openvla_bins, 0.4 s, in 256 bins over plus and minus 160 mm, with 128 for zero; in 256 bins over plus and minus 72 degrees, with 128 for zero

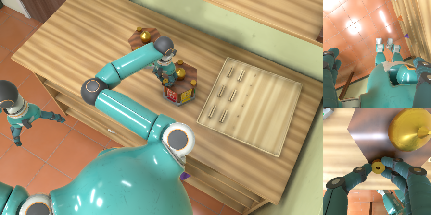R 15 -118 1303, 3 45 89, 88 42 -24, 14, tips 0 -17 145, 12 15 147, -12 14 146. L -392 71 966, 3 45 89, 88 -43 19, 126, tips 0 75 145, 12 -74 147, -12 -74 147. Base. Camera 1257, -3 -45 -89

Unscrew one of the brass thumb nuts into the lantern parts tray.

128 127 126 128 128 127 0 128 130 127 128 126 127 128 127 128 128 128 128 128 128 128 255 128 128 128 128 128 128 128 128 128 128 128 128
